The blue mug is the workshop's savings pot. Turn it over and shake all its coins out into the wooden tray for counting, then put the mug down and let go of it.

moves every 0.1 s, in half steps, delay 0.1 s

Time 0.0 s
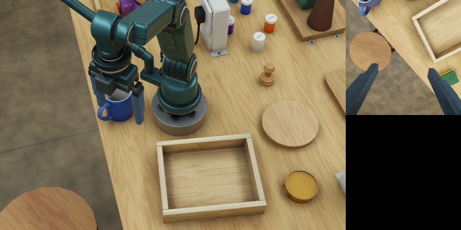C555 R469708400500600500587500451080

hold
R495510503
R485524511497500500500
R472550528500504497500
R460576553507510493500
R455596577519520485500
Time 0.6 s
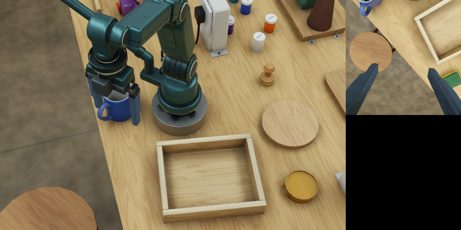C555 R465714404502600500586499449080

R456606600533528476500
R458608616544534467500
R463606625548536462500
R464604629547536459500
R467602629545534459500
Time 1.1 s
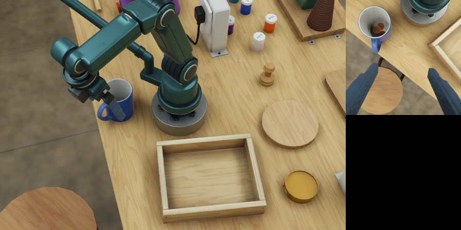C555 R456736426526594523572497431080

R472592618539528465500
R480576597530522473500
R485552567520516483500
R492528539
hold
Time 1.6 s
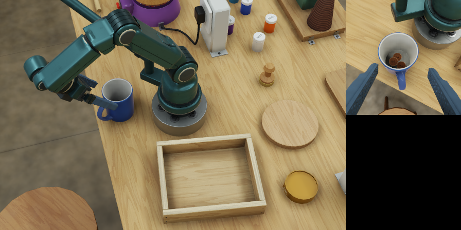C555 R452750444547581534560499420080

R497504506503500500500
hold
hold
R502516504509500490500
R503534508516500479500
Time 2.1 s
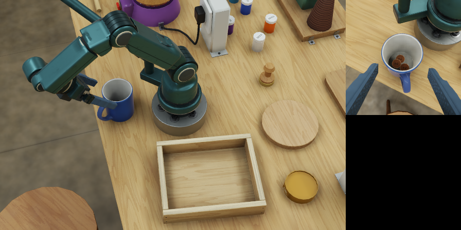C555 R452751445548580536560500420080

R508548515522500469500
R514554518526500465500
R519556520528500463500
R527554521528500463500
R531550525525500466500
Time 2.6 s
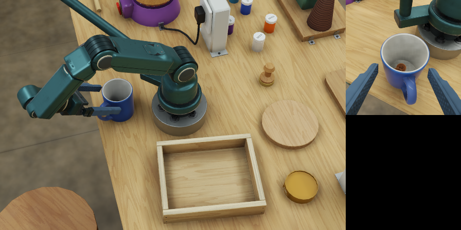C555 R455761448565559548560500420080

R534544525521500473500
R531536522513500482500
R528530520
R519520515
R510512509
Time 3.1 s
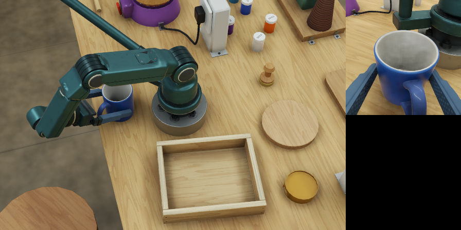C555 R461769453571545553560500420080

R504506504
hold
hold
R500500500500500500460
R500500500500500500460
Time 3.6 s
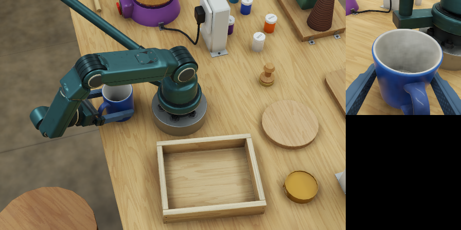C555 R462769453571546553560500420077

R500500500500500500490
R500500500500500500490
R500496500500500500490
R500482500
R500462500
R500438500
R500426500
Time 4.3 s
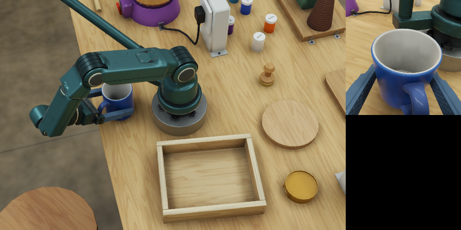C555 R462766453571546553560500420077

R500440500
hold
hold
R500494500
hold
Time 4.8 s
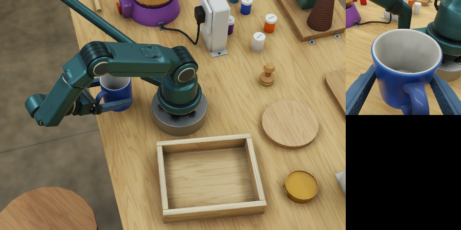C555 R462757453571546553560500420077

hold
R513496477509508511500
R526492450520518523500
R542488417532532534500
R557482395540542542500
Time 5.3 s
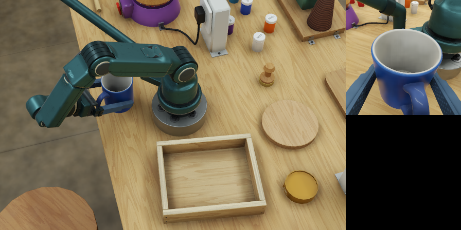C555 R464757449571548552555509417078

R567476380546550544500
R578470374550556543500
R590468376554556538500
R600468386560554532500
R610472408568548526500
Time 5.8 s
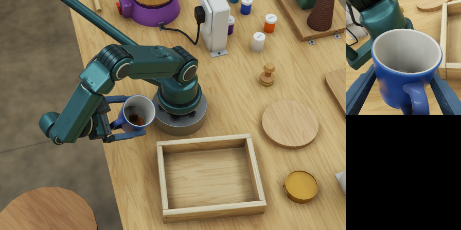C555 R478752425572552545517549415077

R614478430575542519500
R611486457580534513500
R606492477583530510500
R596494495584526508500
R587494505584524508500
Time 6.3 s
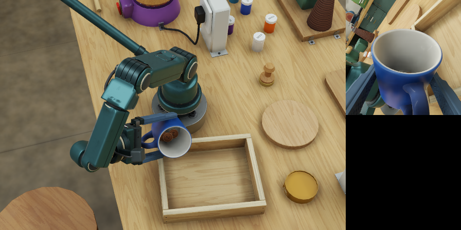C555 R500749414579537550491586450078

R574492510580522507500
R564490512575522506500
R553488510570522506500
R546486506564522506500
R537484501558522507500
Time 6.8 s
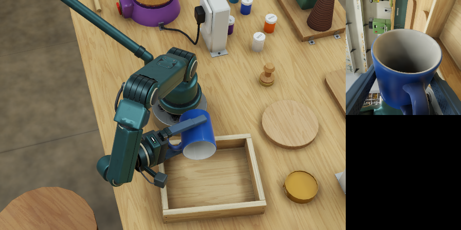C555 R514747416585514550483598503078

R532480497557522505500
R529478491557524505500
R528474487555524504500
R525472482555526504500
R521470476554528503500
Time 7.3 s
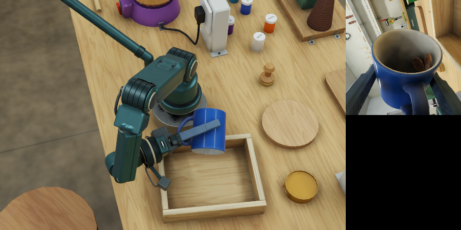C555 R521743415592499538483588543078

R515468471554528500500
R512464468554530497500
R509462466554530494500
R508460464552528493500
R507460466551526492500
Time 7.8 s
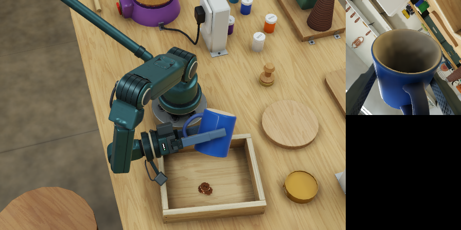C555 R524736409598488516496566575078

R507458471543522491500
R509442487531516493500
R510434501
R504472501
R497516495
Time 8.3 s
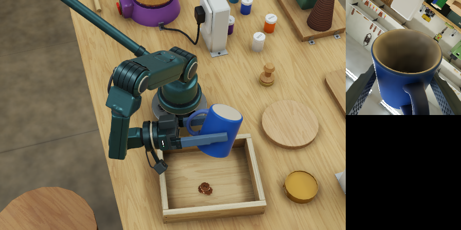C555 R525726405598482500508546588078

R499508499
R503478505
R503490503500500500500
R497526495
R494540492
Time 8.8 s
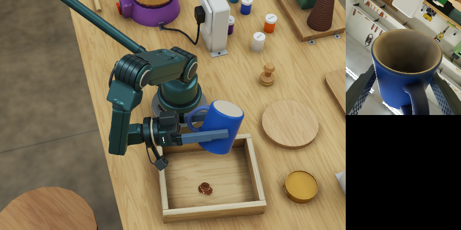C555 R525726405598481500509546589078

R495530493
hold
hold
hold
hold
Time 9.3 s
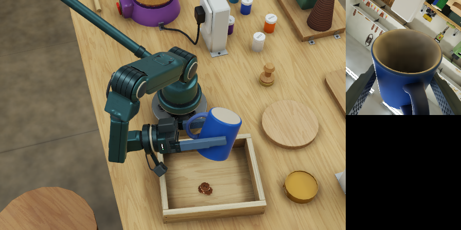C555 R525731404598481500509545589077

R483510507476498508500
R464522513450494517500
R443536519421490525500
R430544521403484531500
R419546521393478533500
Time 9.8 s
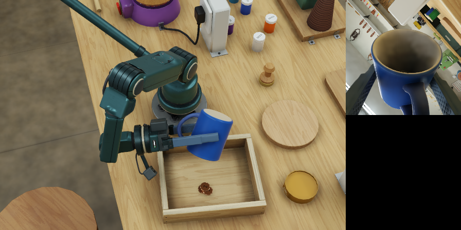C555 R517736406599495509498574567078

R412546520390474533500
R406546521387468530500
R402544522388462526500
R398542530389454522500
R394538537392448519500
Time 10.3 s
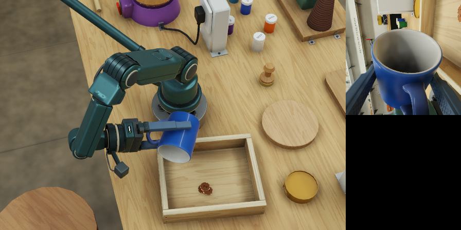C555 R499745411594528522473596494078

R395536548394440513500
R396534559398434505500
R399532576405428495500
R406530590411424485500
R415528604416422473500
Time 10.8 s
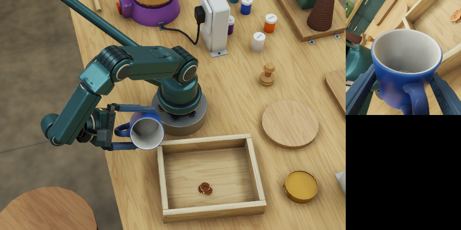C555 R478752423580550533490565425078

R424526615422420465500
R432524624427420453500
R440528626432420447500
R452538610445432451500
R464548586457448458500
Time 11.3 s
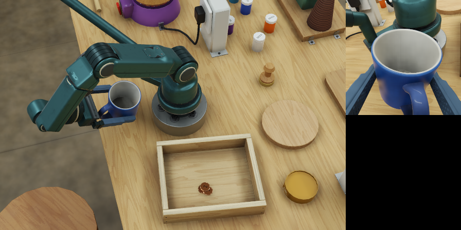C555 R465758446573548548547516413078

R479556554473468473500
R489556528
R496548510494492495500
R497536503
R500522500
